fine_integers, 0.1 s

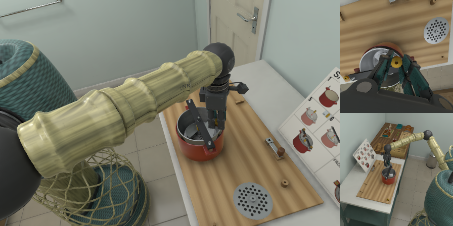R 765 -42 204, 1 1 -100, -14 -99 -1, 25. Camera 757 -513 747, -21 67 -72, 98 13 -16
76491,-4213,20445,-31235,2239,-109,2512

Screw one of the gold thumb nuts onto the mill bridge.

74479,-8688,20518,-31376,-1179,36,0
